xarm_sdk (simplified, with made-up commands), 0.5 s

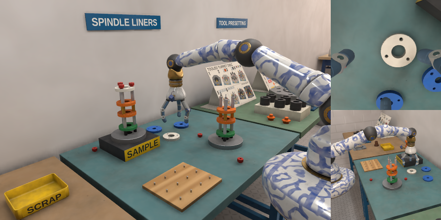R 682 2 922, -1 1 -100, 100 5 -1, 96, tips 0 -56 147, 48 28 147, -48 28 146. Base. Camera -78 755 1289, 71 -64 -29, -68 -73 -4
arm.set_servo_cartesian([681.7, 2.3, 921.6, -179.4, -0.5, 93.1])
arm.set_gripper_position(572)
arm.move_thumb(0.0, -55.8, 146.7)
arm.move_index(48.3, 27.8, 147.0)
arm.move_middle(-48.5, 27.7, 146.4)
base.move(0.0, 0.0, 0.0)

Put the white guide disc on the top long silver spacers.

arm.set_servo_cartesian([705.6, 17.8, 854.7, -179.8, -0.4, 84.9])
arm.set_gripper_position(575)
arm.move_thumb(0.0, -56.0, 146.8)
arm.move_index(48.6, 28.0, 147.0)
arm.move_middle(-48.8, 27.8, 146.4)
base.move(0.0, -0.1, 0.0)
